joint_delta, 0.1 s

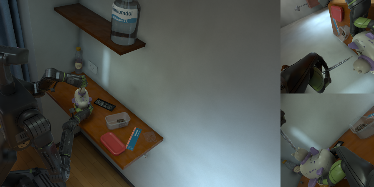R joints 5 21 -42 116 -30 -30 135, 460 17 80, 46 88 -11, 89 -46 -3, 73, tips 16 3 125, 21 92 126, 4 90 125, -12 85 121, -28 104 102. L joints 45 11 -41 133 11 -88 -52, 482 18 276, 95 17 -28, -15 98 9, 0, tips 17 -37 105, 19 -54 108, 6 -45 62, -10 -44 56, -22 -42 51. Torso joints 398. Base. Camera -286 -1063 1271, 61 49 -62, 71 -69 14

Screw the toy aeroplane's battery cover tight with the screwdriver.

R499500501498499503502486t503554487i499463495m501480498r500500500l500501499 L551453397458321381608500t505476484i507527472m500500499r500500500l500500500 B500500500
